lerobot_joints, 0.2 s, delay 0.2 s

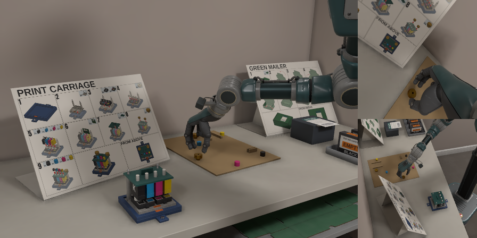R joints -4 34 -8 95 11 -55 38, 482 -338 51, 0 1 -100, 93 -36 0, 35, tips 15 22 124, 24 71 125, 6 71 125, -10 40 66, -21 39 60. Torso joints 911. Base. Camera 53 692 445, 42 -87 -26, -90 -44 1
{"j1.pos": -3.7, "j2.pos": 33.6, "j3.pos": -7.6, "j4.pos": 94.6, "j5.pos": 11.1, "j6.pos": -54.7, "j7.pos": 37.9, "grip.pos": 36, "thumb_x.pos": 14.8, "thumb_y.pos": 21.6, "thumb_z.pos": 124.0, "index_x.pos": 23.8, "index_y.pos": 71.5, "index_z.pos": 125.1, "middle_x.pos": 5.9, "middle_y.pos": 71.5, "middle_z.pos": 125.4, "ring_x.pos": -10.0, "ring_y.pos": 40.2, "ring_z.pos": 66.0, "little_x.pos": -21.2, "little_y.pos": 39.3, "little_z.pos": 59.8, "t1.pos": 911.2, "forward.pos": 0.0, "left.pos": 0.0, "turn_left.pos": 0.0}

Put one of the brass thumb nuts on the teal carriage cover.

{"j1.pos": -3.6, "j2.pos": 32.9, "j3.pos": -7.6, "j4.pos": 92.5, "j5.pos": 10.0, "j6.pos": -52.9, "j7.pos": 38.0, "grip.pos": 36, "thumb_x.pos": 14.9, "thumb_y.pos": 21.3, "thumb_z.pos": 124.0, "index_x.pos": 23.9, "index_y.pos": 71.7, "index_z.pos": 125.2, "middle_x.pos": 5.9, "middle_y.pos": 71.8, "middle_z.pos": 125.8, "ring_x.pos": -10.0, "ring_y.pos": 39.4, "ring_z.pos": 65.9, "little_x.pos": -20.6, "little_y.pos": 39.4, "little_z.pos": 59.4, "t1.pos": 911.2, "forward.pos": -0.1, "left.pos": -0.1, "turn_left.pos": 0.0}
